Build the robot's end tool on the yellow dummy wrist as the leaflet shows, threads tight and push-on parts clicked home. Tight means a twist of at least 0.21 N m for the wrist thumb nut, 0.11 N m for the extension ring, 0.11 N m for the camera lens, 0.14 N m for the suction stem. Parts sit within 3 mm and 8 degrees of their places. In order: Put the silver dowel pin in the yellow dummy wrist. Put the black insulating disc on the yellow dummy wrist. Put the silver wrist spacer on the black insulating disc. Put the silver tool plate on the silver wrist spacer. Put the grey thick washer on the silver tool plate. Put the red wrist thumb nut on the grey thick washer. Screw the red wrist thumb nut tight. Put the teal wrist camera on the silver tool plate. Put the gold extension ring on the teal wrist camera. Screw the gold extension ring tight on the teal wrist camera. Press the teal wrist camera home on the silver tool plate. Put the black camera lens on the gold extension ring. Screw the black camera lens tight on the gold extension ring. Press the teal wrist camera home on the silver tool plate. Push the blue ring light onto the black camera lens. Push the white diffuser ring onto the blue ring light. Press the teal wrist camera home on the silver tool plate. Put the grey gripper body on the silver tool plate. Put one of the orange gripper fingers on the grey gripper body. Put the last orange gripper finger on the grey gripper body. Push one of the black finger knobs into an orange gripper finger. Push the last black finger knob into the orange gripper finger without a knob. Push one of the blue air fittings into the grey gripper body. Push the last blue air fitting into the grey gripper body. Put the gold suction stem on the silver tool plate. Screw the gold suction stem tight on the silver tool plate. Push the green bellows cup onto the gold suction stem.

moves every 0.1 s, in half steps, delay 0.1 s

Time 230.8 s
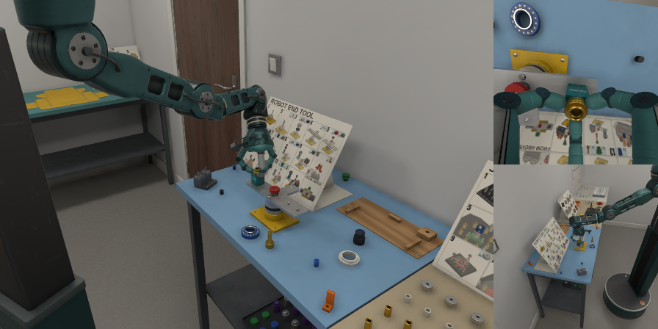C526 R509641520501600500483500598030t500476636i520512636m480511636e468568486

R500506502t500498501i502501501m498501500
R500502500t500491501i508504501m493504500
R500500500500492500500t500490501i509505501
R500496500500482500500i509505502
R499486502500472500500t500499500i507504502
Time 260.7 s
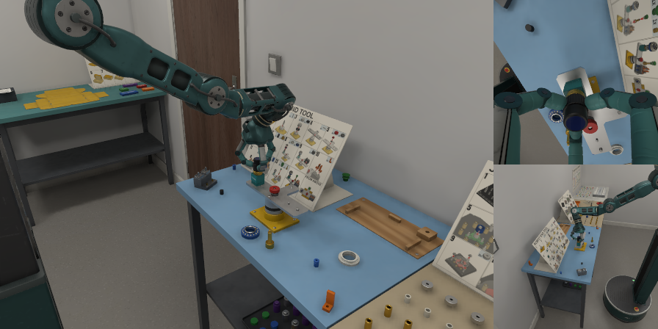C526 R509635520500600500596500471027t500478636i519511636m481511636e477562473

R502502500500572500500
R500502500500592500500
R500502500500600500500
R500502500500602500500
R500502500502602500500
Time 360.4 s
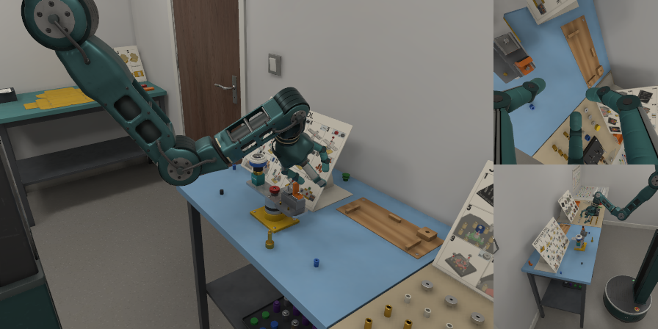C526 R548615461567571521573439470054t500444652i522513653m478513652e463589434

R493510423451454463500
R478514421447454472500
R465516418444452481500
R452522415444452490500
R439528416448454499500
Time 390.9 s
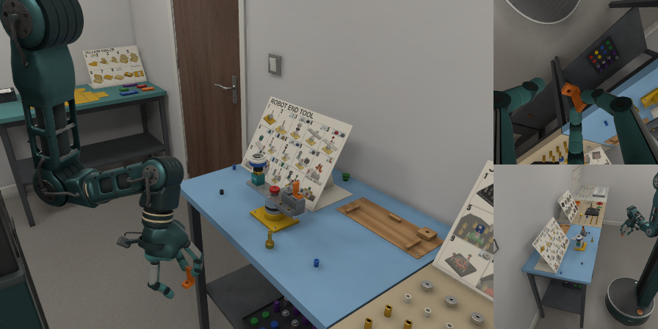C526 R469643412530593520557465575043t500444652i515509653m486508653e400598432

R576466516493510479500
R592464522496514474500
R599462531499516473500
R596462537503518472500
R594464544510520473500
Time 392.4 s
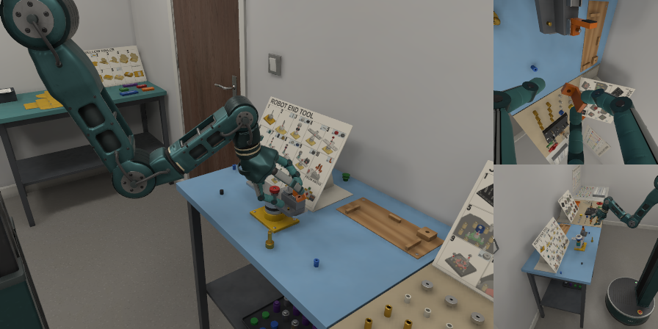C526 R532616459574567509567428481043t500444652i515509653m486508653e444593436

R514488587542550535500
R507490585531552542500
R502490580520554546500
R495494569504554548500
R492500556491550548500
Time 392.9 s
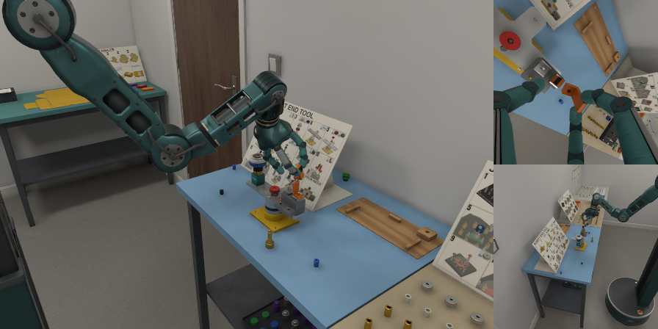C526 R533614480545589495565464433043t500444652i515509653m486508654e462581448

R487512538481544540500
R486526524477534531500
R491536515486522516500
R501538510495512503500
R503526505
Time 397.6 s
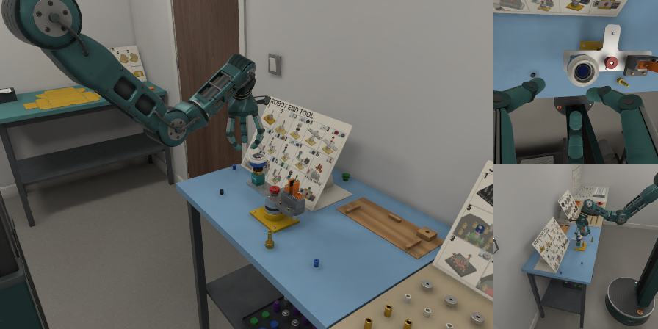C526 R496615523505599490502490401055t500444652i523513652m478513653e451580467

R440546563511528503500
R444558557511526501500
R452570547509522502500
R460578539507520502500
R471586530507516502500
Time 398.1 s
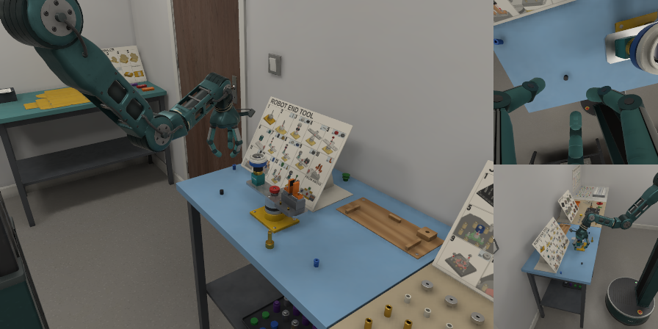C526 R482632538501600497479497402055t500444652i523513652m478513653e441584469

R479592524504510501500
R485592514502506501500
R492584508502504500500
R497570503502502500500
R500550500
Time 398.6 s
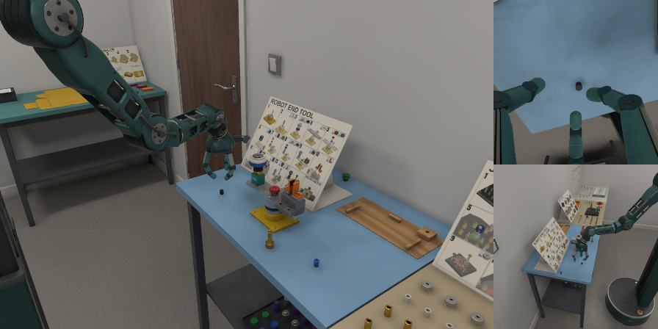C526 R478656542499600499472499404055t500444652i522513652m478513653e439583471

R502526500
hold
hold
R500500498
R500504498
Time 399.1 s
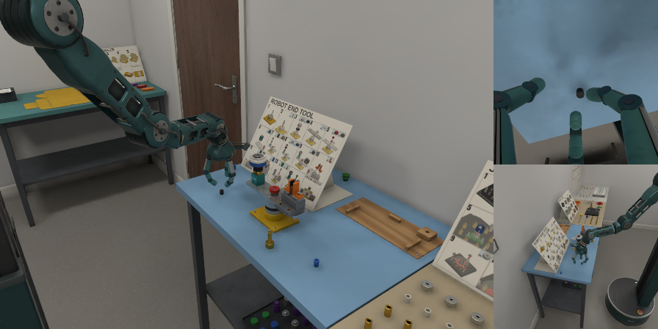C526 R478658542500600500473500404055t500444652i522513652m478513653e440582472

R500520500502500500500
R502534500
R501536498
R500530500
R500518500
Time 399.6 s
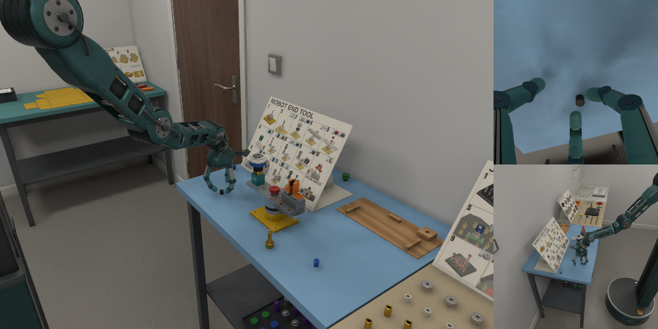C526 R478666542500600500472500404055t500444652i522513652m478513653e442580474

hold
hold
hold
Ri495497501m506496500
Rm505497501
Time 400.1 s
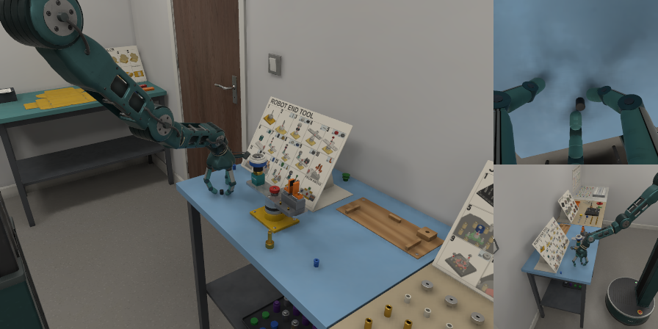C526 R478666542500600500472500404054t500444652i522513652m479512653e442580475

Ri495497501m506497500
Ri494496500m507496499
Ri494497499
hold
Ri496498499
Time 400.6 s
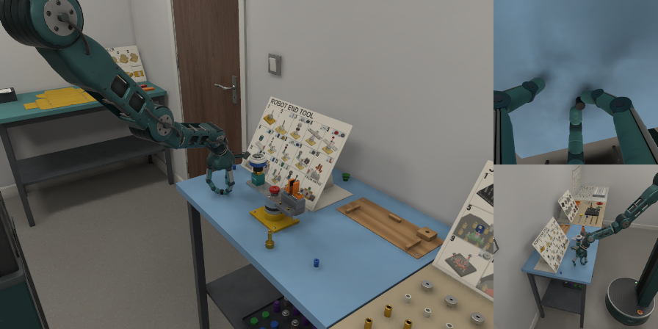C526 R478666542500600500472500404042t500444652i514508653m486508653e442580475

Ri494497498m503498499
Ri493496498m505497498
Ri492495497m506496497
Ri492495496m508496496
Rm509495496
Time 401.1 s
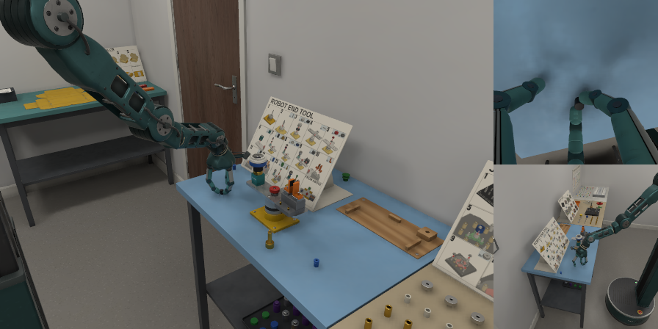C526 R478666542500600500472500404041t500444652i512507653m486508653e442580475

R500496500
R500478502
R500452500
R503426495
R506410490500498500500
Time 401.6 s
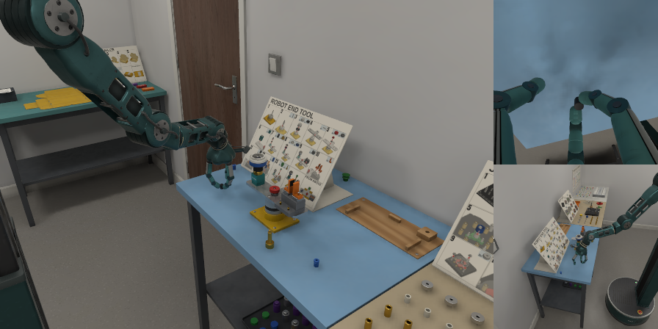C526 R478657542500600501473501404040t500444652i512507653m487508653e439584470

R513404486500494500500
R519406479498492500500
R529410470498490500500
R536414462498486500500
R546422453498482500500
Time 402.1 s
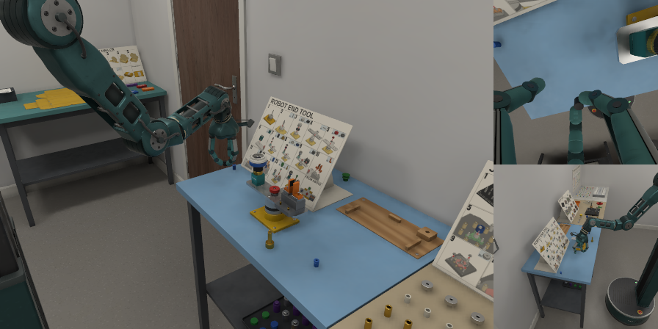C526 R484632535501600501481501402040t500444652i512507653m487508653e441585465

R552430445498480500500
R559442440498478500500
R562452435498476500500
R565462432498474500500
R567470429498474500500
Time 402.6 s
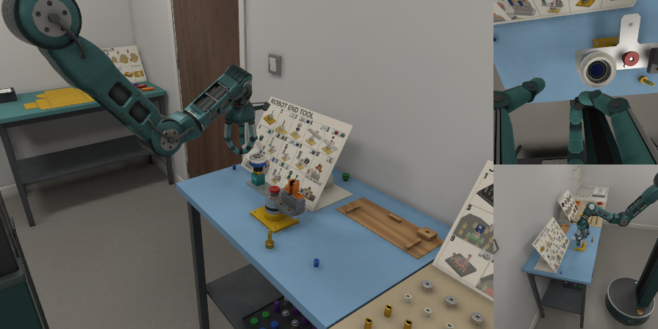C526 R502616517501600500504500400040t500444652i512507653m487508653e452582461

R569474429498474500500
R569474429498474500500
R566474427498474500500
R566478427498474500500
R568486427498474500500
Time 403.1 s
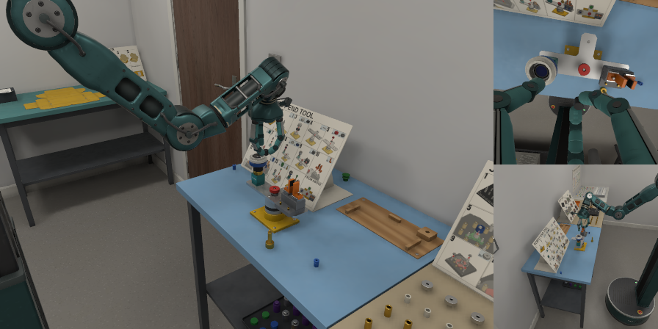C526 R518610499501600500527499404040t500444652i512507653m487508653e467575455

R569496429498472500500
R565516432498474500500
R560536435500476498500
R545554449500482498500
R529566470500488498500
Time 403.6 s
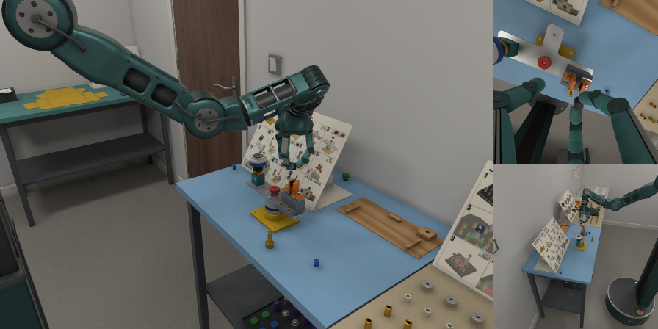C526 R535618480501600499548499412040t500444652i512507653m487508653e479565448

R514564484
R505550495
R502528500500500500500
hold
hold
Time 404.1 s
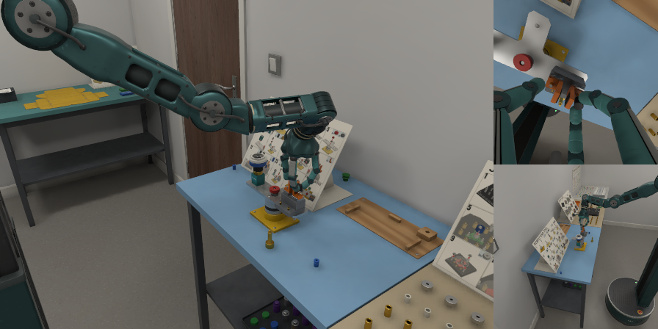C526 R537627479501600499550499413040t500444652i512507653m487508653e481562447

hold
R498502499
R496504501
R497506503
R499508502
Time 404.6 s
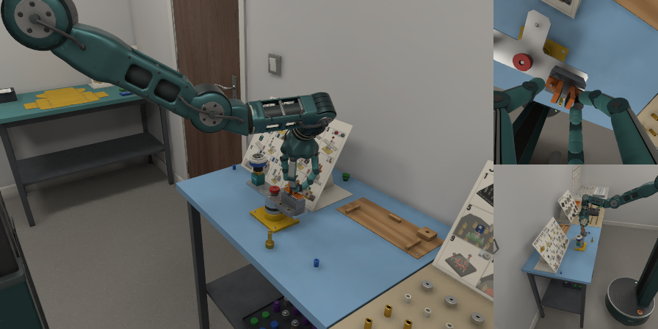C526 R536628479501600499550499413040t500444652i512507653m487508653e481562447

R500510500
R500510500
R500508500
R500508500
R500510500
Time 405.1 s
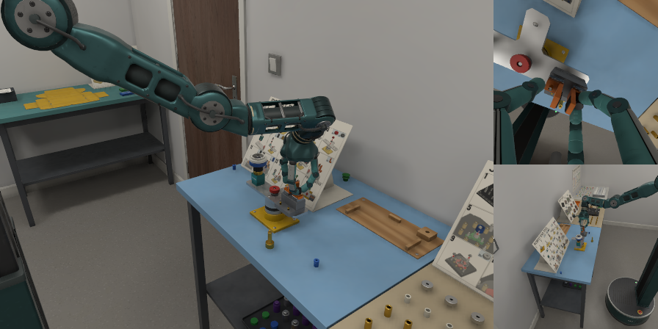C526 R536631479501600499550499413040t500444652i512507653m487508653e481562447

R500510502
R500508500
R500508500
Ri500500499m502499499
Rm503498498
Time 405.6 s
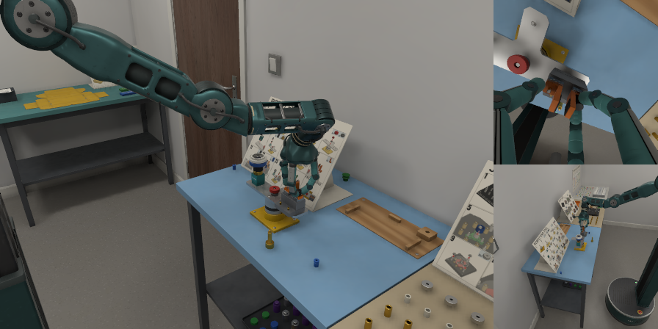C526 R536632479501600499550499413041t500444652i513507652m486508653e482561447

Ri501500499m504498497
Ri505503499m495503499
hold
Ri505503499m494503500
Ri507504501m493504501
Ri505503501m496502501
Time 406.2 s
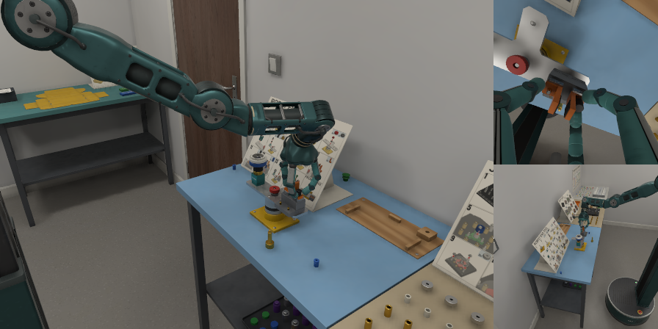C526 R536633479501600499550499413049t500444652i518510651m481511652e482561447

hold
hold
hold
hold
hold
R500472500
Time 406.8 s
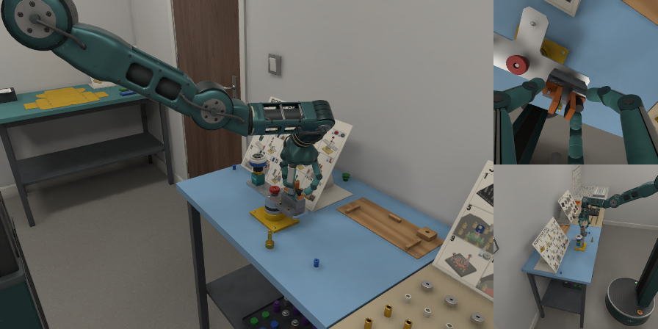C526 R536633479501600499550499413055t500444652i522513652m478513653e482561447

R498442500500498500500
R495416497500486500500
R498406499501474498500
R524418513505464480500
R550442526511456462500
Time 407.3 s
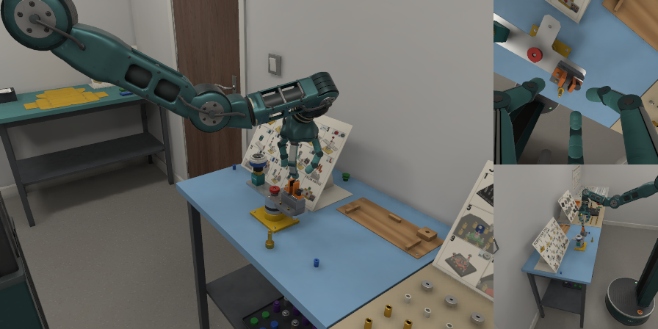C526 R538612480508600502564496423055t500444652i522513652m478513653e481561448

R557468529507446455500
R549490521499440455500
R538502513491440457500
R533506506485440458500
R525506502479438460500
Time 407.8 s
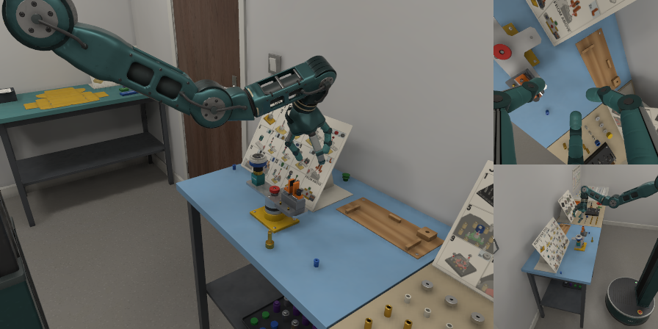C526 R552609485545588515587460472055t500444652i522513652m478513653e480562451

R520504497474438463500
R515502492471438466500
R509502487468438471500
R504502484463438476500
R497502480460438479500
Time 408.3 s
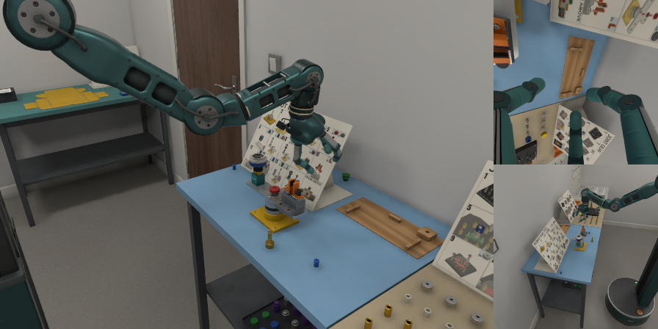C526 R555609483557580521574440531055t500444652i522513652m478513653e476567453

R490502476459440484500
R482502471456442489500
R475502467451442496500
R466502463451442500500
R455502460450444505500
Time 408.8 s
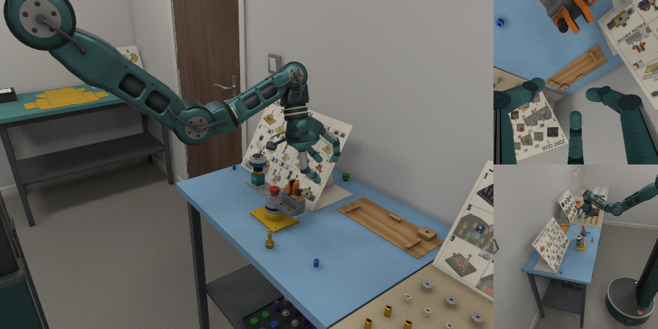C526 R548610473550585517530464588055t500444652i522513652m478513653e469574453

R444504459449444511500
R429506458451444517500
R415508460456444522500
R402512463463444524500
R395516467470444528500
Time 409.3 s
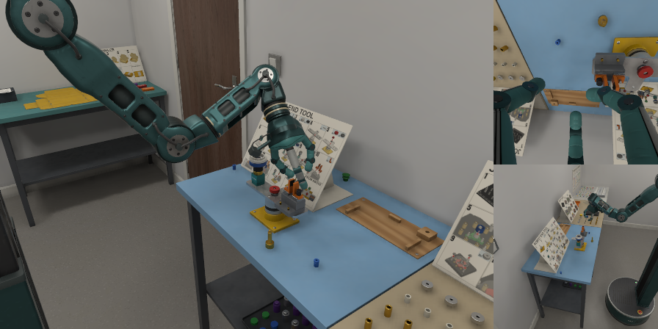C526 R526612462529596502481503598055t500444652i522513652m478513653e455585451

R392520472479444530500
R393522476485444531500
R395524477491444531500
R401524476495442530500
R426520476497434519500
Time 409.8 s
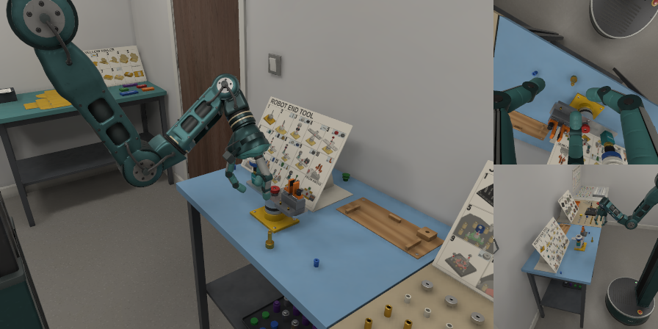C526 R499618456504600500437502578055t500444652i522513652m478513653e437595442

R455514478498426509500
R468512481499424502500
R471512483500426500500
R473510482500432500500
R475508484500440500500
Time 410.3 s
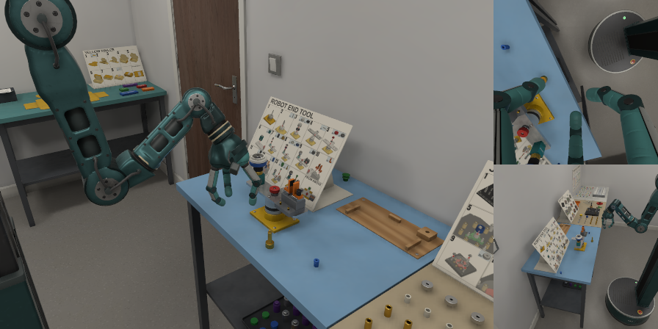C526 R489621450500600500401500514055t500444652i522513652m478513653e421599432

R481506488502452500500
R485504491502466500500
R493502496500480500500
R498502499
hold
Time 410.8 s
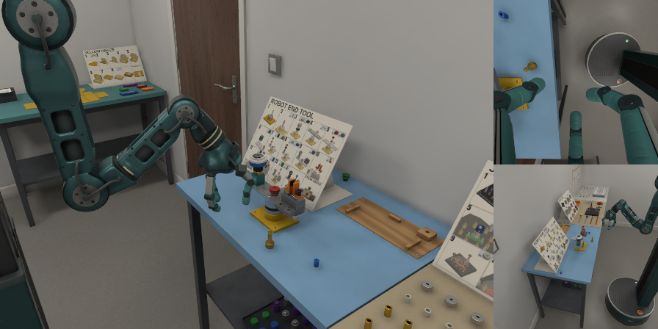C526 R486622449501600500400501492055t500444652i522513652m478513653e415599429

hold
hold
B500500506
B500500516
B500500528
B500500539
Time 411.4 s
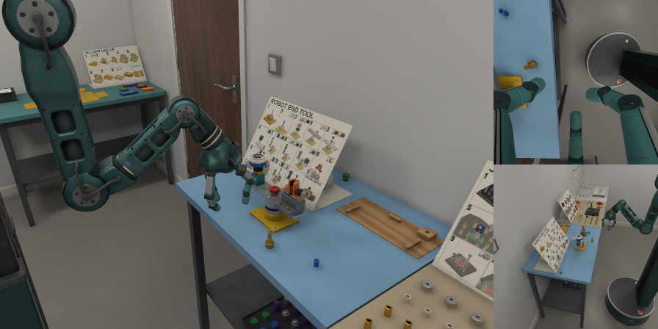C526 R485622451500600500401500489055t500444652i522513652m478513653e414599430

B500500549
B500500557
R499500502 B500500564
B500500571
B500500575
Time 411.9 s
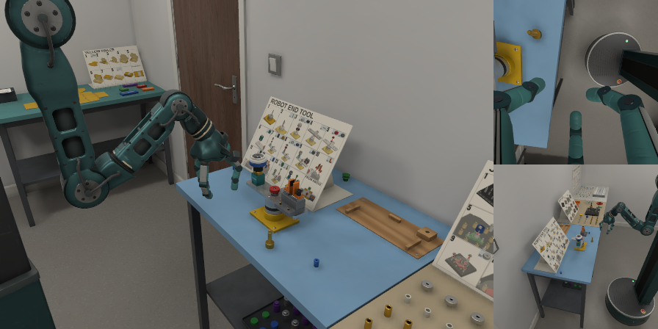C526 R476622469500600500405500469055t500444652i522513652m478513653e411599433

B500500578
B500500579
B500500578
B500500576
B500500572
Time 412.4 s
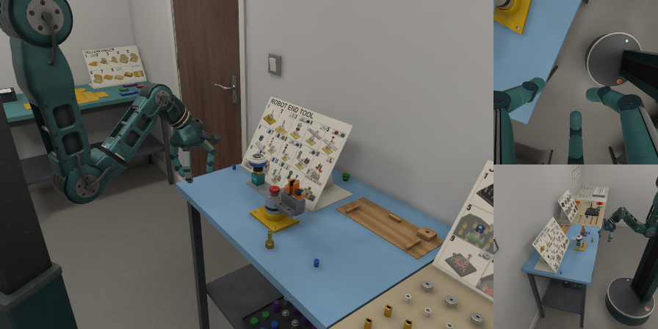C526 R457622490500600500418500443055t500444652i522513652m478513653e406599437

B500500566
B500500559
B500500551
B500500542
R502500500 B500500531
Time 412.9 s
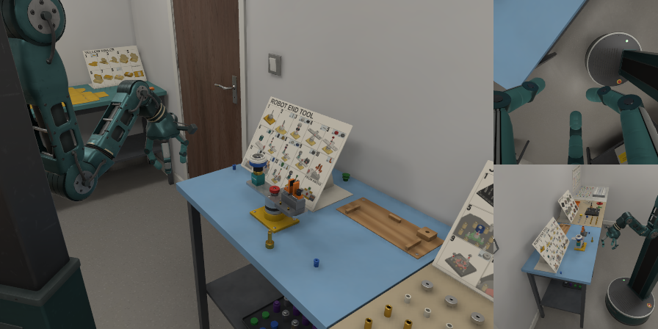C526 R439622502500600500433500426055t500444652i522513652m478513653e401599439

B500500519
B500500508
R502500500 B503500506
B508500512
B514500523
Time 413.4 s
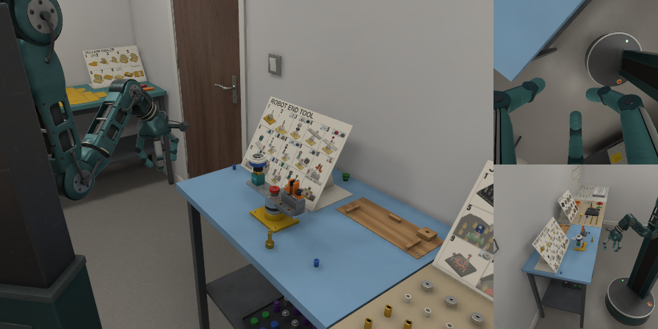C526 R435622504500600501437501422055t500444652i522513652m478513653e400599440

B521501534
B527501544
B532501551
R497500503 B537502559
B541503567
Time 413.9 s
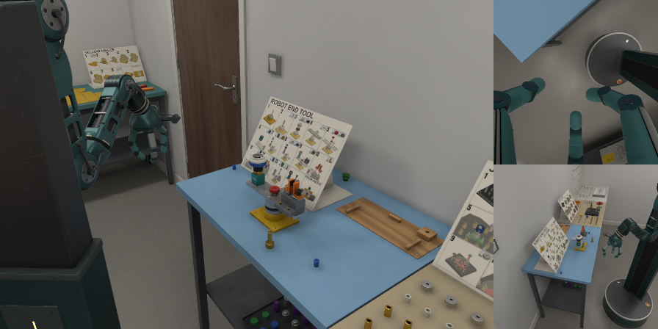C526 R420622526500600501452500412055t500444652i522513652m478513653e398599456

B544503572
B546503574
B549504577
B550504579
B549504578
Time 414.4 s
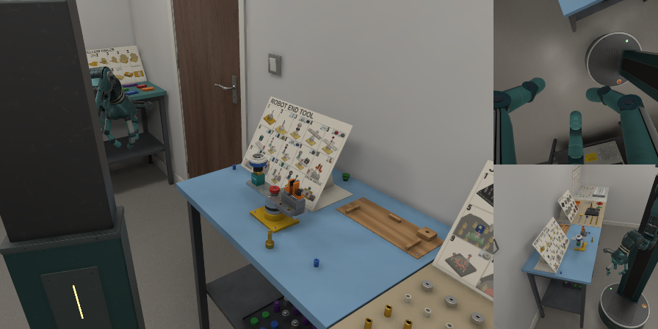C526 R391622551500600500477500403055t500444652i522513652m478513653e387599480

R498500500 B548504578
B547504575
B545503571
B541503565
B538503560
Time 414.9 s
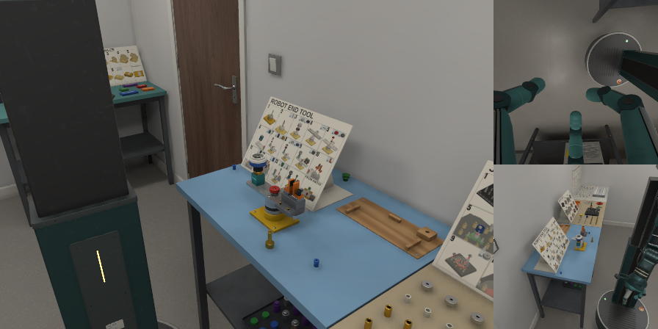C526 R354622570500600500505500400055t500444652i522513652m478513653e370599500

B533502552
B527502543
R503498497 B522501535
B516501525
B510501515
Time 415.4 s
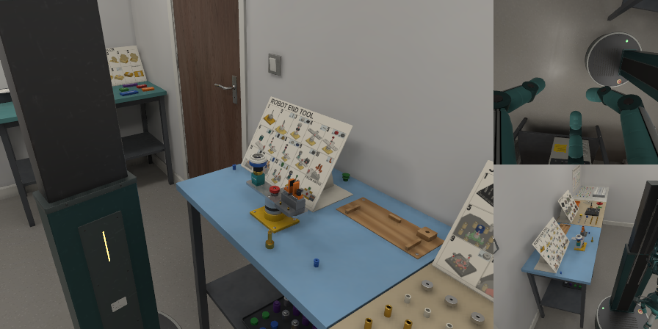C526 R329622576500600500522500402055t500444652i522513652m478513653e359599509

hold
B502501499
B505501494
R502500500 B509501487
B513500479
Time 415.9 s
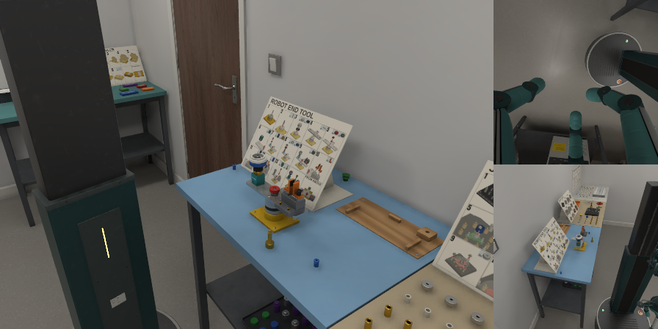C526 R327622577500600501523501403055t500444652i522513652m478513653e357599511

B517500472
B521500466
R500500502 B524500460
B527499453
B530499447
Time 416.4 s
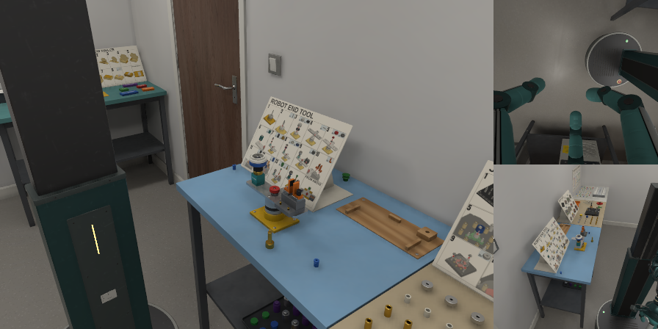C526 R329622590500600500512500401055t500444652i522513652m478513653e351599522

R500500502 B534498443
B537498438
B540497434
B542497430
B545496427
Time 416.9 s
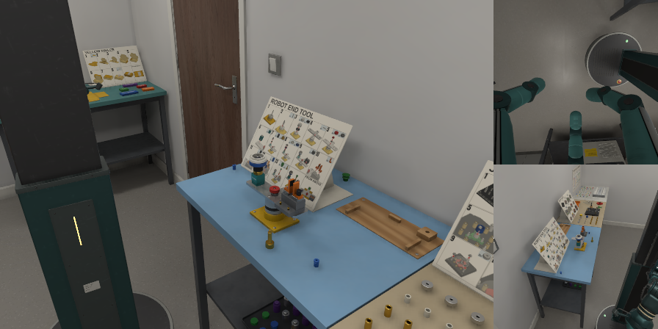C526 R339622612500600501491501400055t500444652i522513652m478513653e346599541

R502500501500502500500 B547496425
B549496423
B550495421
B552495418
B554495418
